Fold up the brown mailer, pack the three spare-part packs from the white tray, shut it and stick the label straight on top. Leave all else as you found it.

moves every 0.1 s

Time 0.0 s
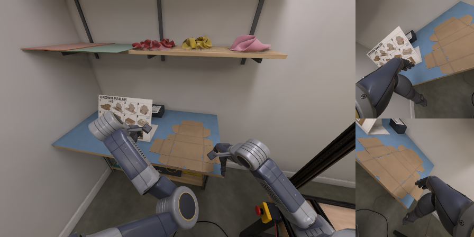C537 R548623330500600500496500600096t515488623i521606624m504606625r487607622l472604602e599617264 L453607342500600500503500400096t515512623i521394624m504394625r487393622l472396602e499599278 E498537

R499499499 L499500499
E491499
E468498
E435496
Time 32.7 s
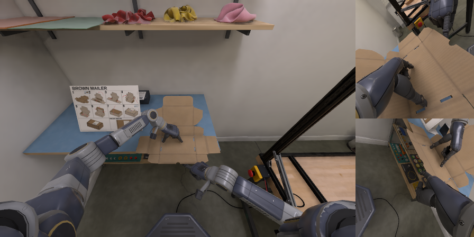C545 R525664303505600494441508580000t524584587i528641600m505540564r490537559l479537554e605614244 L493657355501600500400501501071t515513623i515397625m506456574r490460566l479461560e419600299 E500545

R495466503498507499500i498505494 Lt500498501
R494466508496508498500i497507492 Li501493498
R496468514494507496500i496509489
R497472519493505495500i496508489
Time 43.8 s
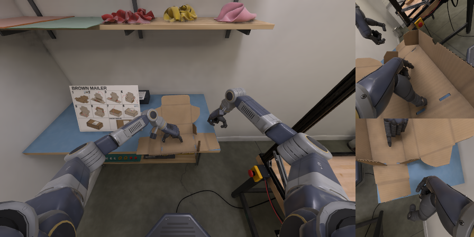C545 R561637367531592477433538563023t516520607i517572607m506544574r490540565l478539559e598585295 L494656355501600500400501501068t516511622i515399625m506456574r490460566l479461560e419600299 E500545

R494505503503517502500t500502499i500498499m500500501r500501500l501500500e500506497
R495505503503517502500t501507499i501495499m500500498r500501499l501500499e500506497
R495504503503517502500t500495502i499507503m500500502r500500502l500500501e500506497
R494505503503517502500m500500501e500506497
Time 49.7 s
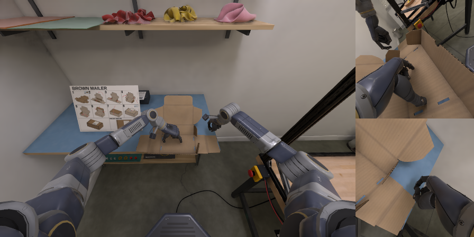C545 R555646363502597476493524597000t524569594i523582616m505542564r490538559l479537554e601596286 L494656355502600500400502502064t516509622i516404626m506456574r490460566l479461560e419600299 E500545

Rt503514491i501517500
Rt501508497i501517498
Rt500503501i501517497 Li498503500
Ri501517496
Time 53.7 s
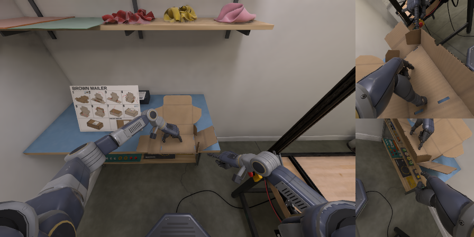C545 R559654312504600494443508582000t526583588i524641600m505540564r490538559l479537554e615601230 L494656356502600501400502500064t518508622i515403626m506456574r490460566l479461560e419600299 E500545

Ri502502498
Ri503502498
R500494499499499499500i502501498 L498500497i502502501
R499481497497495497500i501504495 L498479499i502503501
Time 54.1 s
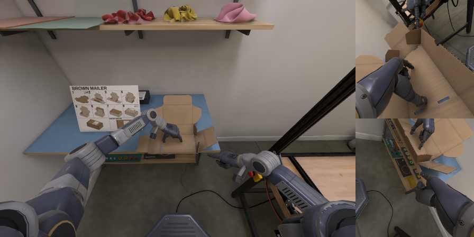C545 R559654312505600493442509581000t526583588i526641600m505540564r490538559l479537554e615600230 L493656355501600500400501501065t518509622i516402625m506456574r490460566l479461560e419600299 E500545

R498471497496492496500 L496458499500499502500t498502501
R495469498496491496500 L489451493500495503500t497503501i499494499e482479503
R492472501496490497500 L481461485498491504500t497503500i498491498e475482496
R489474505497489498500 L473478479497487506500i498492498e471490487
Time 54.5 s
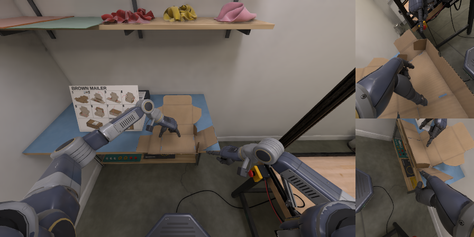C545 R558641311512599488432517572000t526583588i527645596m505540564r490538559l479537554e620592241 L489638352497600499400497494070t516512623i516398625m506456574r490460566l479461560e411592299 E500545

R486479510498489499500 L468491476497484507500i499496499e470496480
R481485515500488501500i500500499 L466495473497483507500e470497477
R478490518501488503500 L466496473496483507500e473496477
R478492518501489503500 L467496473496483507500e476496477
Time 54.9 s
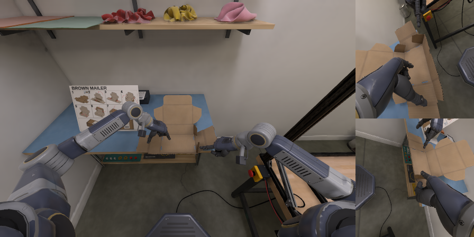C545 R550634317513599489420517558000t526583588i527643597m505540564r490538559l479537554e620589255 L474635341487599493406486469071t515512623i515396624m506456574r490460566l479461560e398591289 E500545

R478492519502489503500i501503496 L467496474497483508500e477494477
R478492519502489503500 L467496474497483508500
R478492519502489503500 L467496473497483507500
R478492519502488503500i500502498 L466498472497483507500
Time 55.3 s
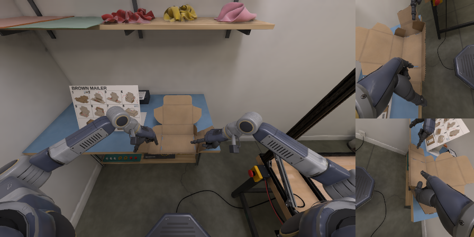C545 R542631325511599493412513546000t526583588i527644596m505540564r490538559l479537554e616588269 L461633331480597485417475449071t515512623i515396624m506456574r490460566l479461560e388589277 E500545

R478492519502488503500 L467504470498483505500
R478492519502489503500 L470516466501484501500e483510448
R478491518502489502500i500498502 L475527463505487497500e488519432
R478491518502489502500 L480534462507490494500e498524420
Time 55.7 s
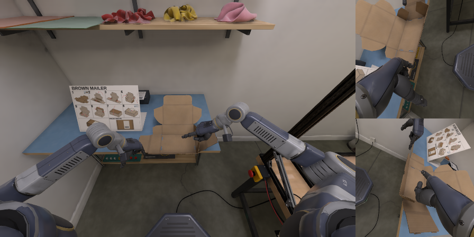C545 R531627335507600497404508527000t526583588i527645595m505540564r490538559l479537554e609587281 L446640315482597481435474429071t515512623i515396624m506456574r490460566l479461560e381593254 E500545

R481493515501490503500 L487530469507493494500
R491496508 L495516484504496497500
hold
hold
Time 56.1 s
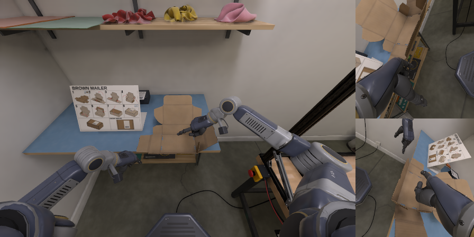C545 R526625340505600499402505519000t526583588i527643597m505540564r490538559l479537554e605586288 L443648308489599487439483423071t515512623i515396624m506456574r490460566l479461560e383599235 E500545

hold
R500500499
L499499498
Lt500482502i507490497m499502491r500502493l500501495
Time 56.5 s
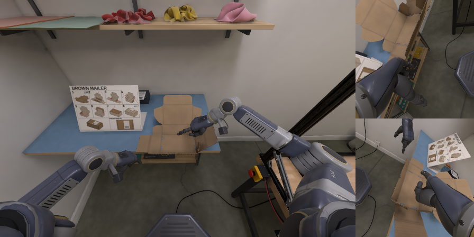C545 R526625340505600499402505519000t526583588i527643597m505540564r490538559l479537554e605586287 L443648308489598486439482423071t515512623i515396624m506456574r490460566l479461560e383598235 E500545

Lt499470502i508492497
Lt499458501i507492497m499502492r500502494
Lt501460496i503492497m500502496
Lt505458486
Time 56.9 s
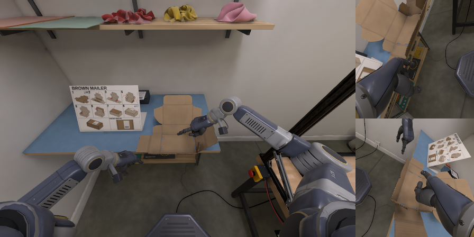C545 R526625340505600499402505519000t526583588i527643597m505540564r490538559l479537554e605586287 L443648308489598486439482423032t515471625i523388622m505459565r490462559l479462555e382598235 E500545

Lt507460479i501493496
Lt508465474i501492495
Lt507474476i501490494
Lt505482481i501489492
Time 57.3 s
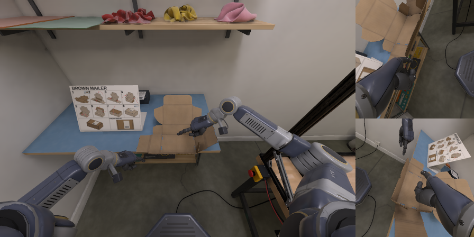C545 R526625340505600499402505519000t526583588i527643597m505540564r490538559l479537554e605586287 L443648308489598486439482423000t524427599i524378616m506459564r490462559l479462555e383598235 E500545

Li501490492
Li501491492
Lt500498498i501488489
Li501489489
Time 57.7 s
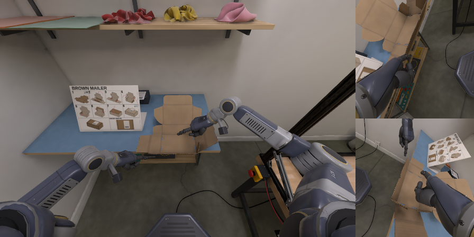C545 R526625340505600499402505519000t526583588i527643597m505540564r490538559l479537554e605586287 L443648308489598486439482423000t526417588i526365605m506460563r490462559l479462555e383598235 E500545

Rt500500501i499499501 Li501492492
Rt498491513i496493508m500500501
Rt493462534i492480518m500501504r500500502l500500501
Rt490428537i490469523m501502507
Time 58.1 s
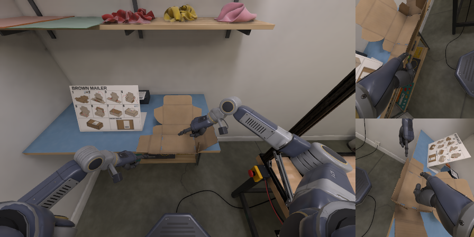C545 R526625340505600499402505519000t524573603i523636605m505540565r490538559l479537554e605586287 L443648308489598486439482423000t526416587i526357597m506460563r490462559l479462555e383598235 E500545

Rt492424522i493470518m501501506r500501504l500501504
Rt494439503i496481510m500502507
Rt498467495m500502504
Rr500500502
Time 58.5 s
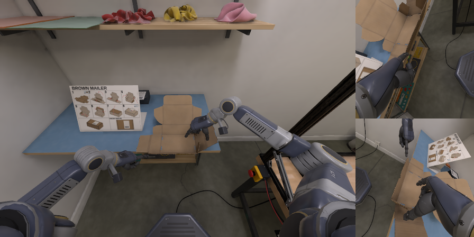C545 R526625340505600499402505519067t515493624i515606623m506543574r490539563l479538558e605586287 L443648308489598486439482423000t526416587i526357597m506460563r490462559l479462555e383598235 E500545

Rr500501502l500500501
Rl500501501
hold
Rr500501501
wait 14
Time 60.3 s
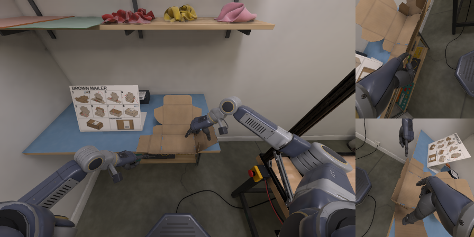C545 R526625340505600499402505519072t516488623i515606624m506544574r490540566l478539559e605586287 L443648308489598486439482423000t526416587i526357597m506460563r490462559l479462555e383598235 E500545

R481505509501495501500t500507502i500494502e485499516 L502501498500498500500
R463512520501489503500e469501529 L504501496499497501500
R457517523500488503500 L504502496498496501500
R461522521500490503500i500498500 L505502496499496501500
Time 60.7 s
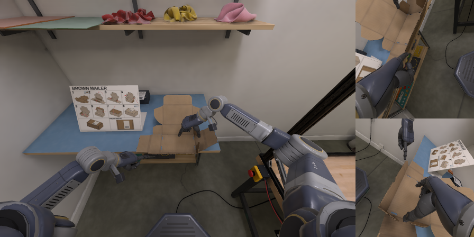C545 R513630347502600500400502507063t516494625i515600625m506544574r490540566l478539559e594587297 L444649307489598484442481421000t526416587i526357597m506460563r490462559l479462555e383599236 E500545

R474534512501493502500 L505501496499496501500
R489545505501496501500e482519501 L505501495499496501500
R498548501e489520496 L506501495499496501500
R500545499e491519494 L506501495498496501500
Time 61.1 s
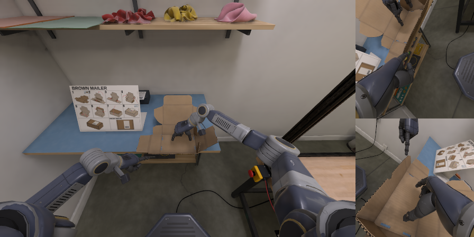C545 R506648351500600500400500500062t516495625i515599625m506544574r490540566l478539559e585594299 L446649305488598482447479418000t526416587i526357597m506460563r490462559l479462555e384601236 E500545

R501534499e493515494 L505501496498496501500
R500521499e495509496 L505503499498496501500
R501511498t499500500 L506508511498498502500
Rt499501500i499500500 L507512525497501502500
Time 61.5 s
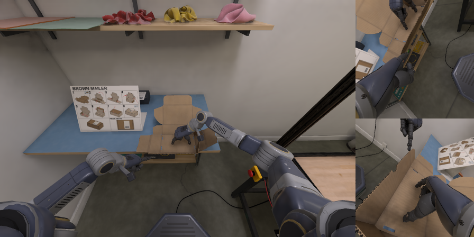C545 R505656352499600501400499500063t515493624i515599625m506544574r490540566l478539559e583598299 L448652307487597479452475416000t526416587i527357597m506460563r490462559l479462555e386604243 E500545

L501505530496506502500
Rt500502500 L496494528496511503500
R502511499i500501500 L495487527496514503500i500500499
L498486526497515503500
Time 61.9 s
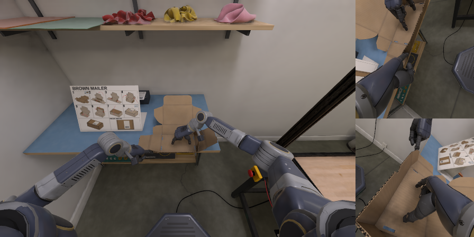C545 R505656352499600500400499500063t515493624i515599625m506544574r490540566l478539559e583598299 L448651317481595475444468424000t526416587i527357598m506460563r490462559l479462555e386601259 E500545

L501487526497516503500i500498496
Rt499503501 L504488525496516503500i500496495
L510488522496515504500i500495494
Rt499504501 L516488519497515505500i500497498
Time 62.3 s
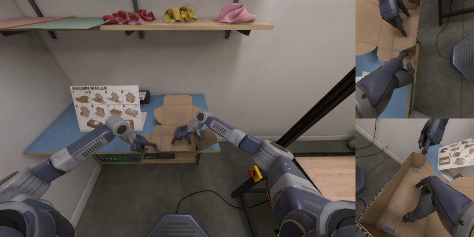C545 R505656352499600500400499500063t516493624i515599626m506544574r490540566l478539559e583598299 L448646328470592475429461441000t526416587i527357596m506460563r490462559l479462555e389594276 E500545

Ri499502500 L521490514497515506500i500500501
L523493508496515506500i501502503e519484535
Rt498504501 L525499501497515506500i501503503e520488530
L522503496498513506500i503502502
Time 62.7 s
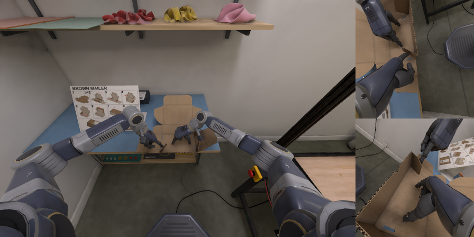C545 R505656352499600500400499500063t516493624i515599626m506544574r490540566l478539559e583598299 L458642333455587479421450464000t526416587i526358598m506460563r490462559l479462555e398588291 E500545

Rt499505501i500499500 L505501498499503501500i503500499
Rt500510502i500493502m500500498r500500498l501500498 L486497503501492496500i504498497
Rt500517502i500486502m500500497r500500497 L478499501503487494500i502496495
Rt500518502i500484503m500500497l501500497 L478504496504487494500i500496495
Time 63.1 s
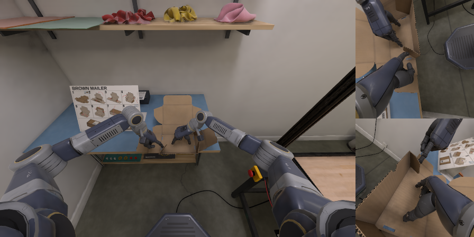C545 R505656352499600500400499500062t516494625i515599626m506544572r490540564l479539558e583598299 L455642333458588478422453458000t526416587i529356596m506460563r490462559l479462555e395589288 E500545

Rm500500497r500500497 L480506492503487495500i498497497
Rt500517502i500486502m500500497r500500497l500500498 L482507491503487495500i498501501
Rt500519502i501484502m500500497r500500497l500500498 L489505495502492497500i498502503e490504481
Rt500522502i501482502m500500497r500500497l500501498
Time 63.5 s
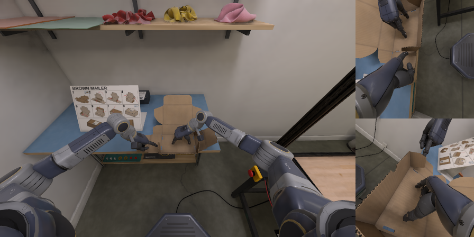C545 R505655352499600501400499500060t515495625i515597626m506544569r491540561l479539555e583598299 L449645330469592476427460444000t526416587i527355595m506460563r490462559l479462555e389593276 E500545

Rt500520502i501483502m500500497r500500497l500501498
Rt500516502i500487502m500500497l500501498 Li500501501
Rt500513502i500490502m500500497r499501498l500501498
Rt500510501i500492501l500501498
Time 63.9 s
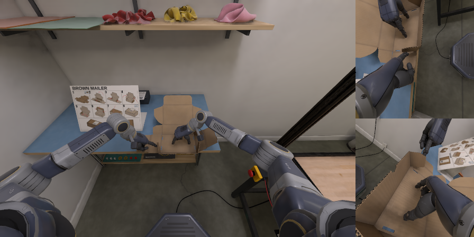C545 R505655352499600500400499500058t515496625i515596626m506544565r491540558l479541553e583598299 L449645330469592476428460444000t526416587i527356597m506460563r490462559l479462555e389593276 E500545

Rm500501498
Rt500516502i500488502r500502499 L501500501
Rt500519502i500486502
Rt500518502i501487502
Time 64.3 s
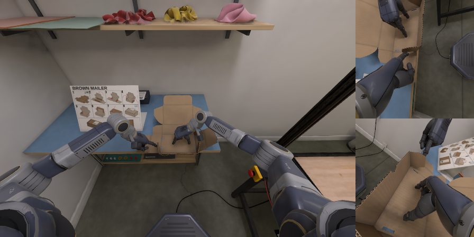C545 R505655352499600501400499500058t515496625i515595627m506545563r490542556l478541551e583598299 L449645330468592476428460444000t526416587i527357597m506460563r490462559l479462555e389593277 E500545

Rt500518502r500501499
Rt500519502i501485502
L495497510499501501500
L484491527498502502500
Rt500519501i500484501 L478487540498503503500
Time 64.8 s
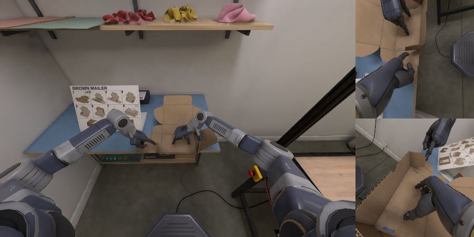C545 R505655352499600501400499500057t515497625i515594627m506545563r490543556l478541551e583598299 L445643335467591475427458445000t526416587i527357597m506460563r490462559l479462555e390591280 E500545

L477486544498504504500
L482485544498506506500
Rt501515501i501486501 L489484546500507508500e521473536
Rt500510501i500491501 L497485547502508509500
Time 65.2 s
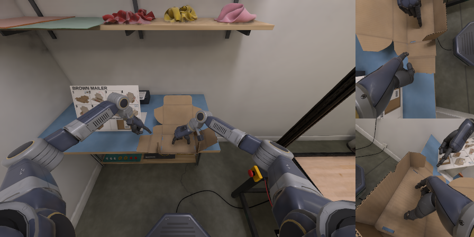C545 R505655352499600500400499500055t515499625i515594627m506545563r490543556l478541551e583598299 L437637355457587476427451453000t526416587i527357597m506460563r490462559l479462555e397581293 E500545

Rt500506501i500495501 L502486547502509510500
Rt500503501i500497501 L504497542502507508500
Rt500501500i500499500m500500501r500500501l500500501 L504514533502504504500
Rt500499500i500500499m500500503r500499502l500499502 L507524519
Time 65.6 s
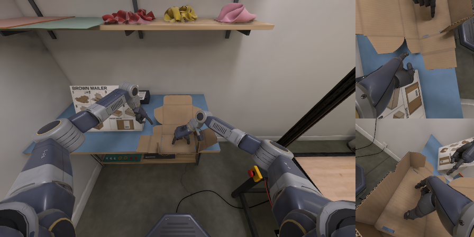C545 R505655352500600500400500500055t515499626i515595627m506545563r490543556l478541551e583598299 L438636373446582482428444459000t526416587i527357597m506460563r490462559l479462555e411576306 E500545

Rt500502500i500498500m500499503r500499503 L513522503
Rt500501500i500499500 L513513491500501499500
Rt499500500m500500502l501500501 L508505483500503497500e487504492
Rt500499500i500501500m500500502r500499502l501500502 L501502482498505495500
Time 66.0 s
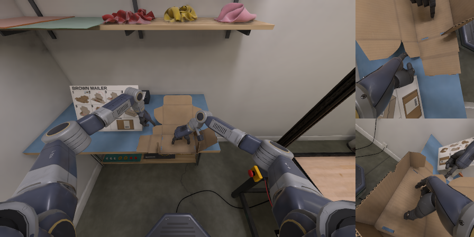C545 R505655352500600500400500500055t515499625i515595626m506544566r490542559l478540553e583598299 L442641371447583484426446460000t526416587i524357597m506460563r490462559l479462555e411579305 E500545

Rt500498500m500500503r500499502 L499505485496509491500i505500500
Ri500502500r500499503l500499502 L503507484496510491500i509501500
Rt500497499m500500503l500499502 L510503481497507495500i510501500
Ri500503499r500500502 L518498480498502498500i508500500
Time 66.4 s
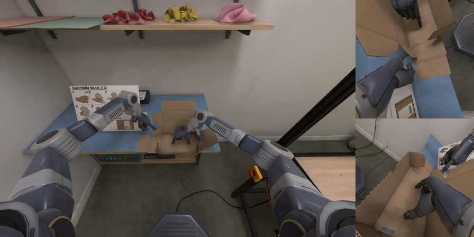C545 R505655352499600500400499500055t515499625i515595627m506544569r490541562l478540556e583598299 L444643364455588485417453471000t526416587i530358598m506460563r490462559l479462555e406583300 E500545

Rl501500502 L524496483499496499500i504500501
Rm500500501 L527497489500492500500i498499500
Rr500500501 L529500496500490500500i493497497
L529504503499490500500i489495493e516499511
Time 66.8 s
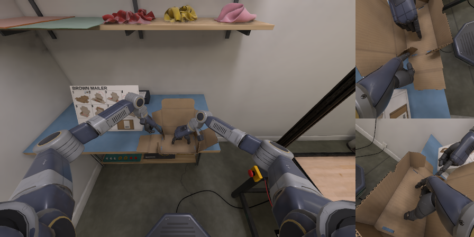C545 R505655352499600501400499500056t515499625i515595626m506544571r490541563l479540558e583598299 L455642359457588481420453462000t526416587i529358599m506460563r490462559l479462555e408584301 E500545

Rm500500501 L527509509499492500500i488495492e520498513
L511506507500497500500i492495492
Rt500497500 L486496496500505500500i500495493
Rr500500501 L467491493500509500500i510495493
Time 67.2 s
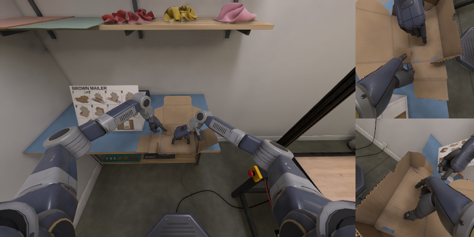C545 R505655352500600500400500500056t516499625i515596626m506544572r490541564l479540558e582597299 L460644360458588478422453458000t526416587i518355595m506460563r490462559l479462555e410583303 E500545

Rl500500501 L462494499500509499500i514496494
L471496502499503498500i510498497
Ri500503500m500500501 L488493500498492497500i502500500
L499489497498485496500i497502502e493497496
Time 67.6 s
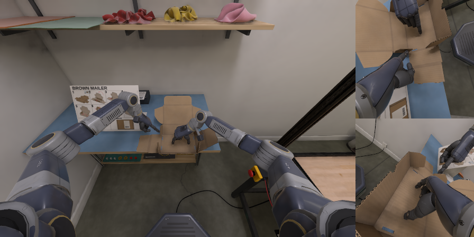C545 R505655352499600500400499500056t515499625i515595626m506544572r490541565l479539559e583598299 L447640359460589478419455462000t526416587i531352592m506460563r490462559l479462555e404584298 E500545

L503488496498483495500i496503503e493497496
L503488496497482495500
Rt500499500i500499500m500500499l500500499 L504489496497483495500i500498497
Rt500501500i500498500m500500498r500500498 L504491496497484493500
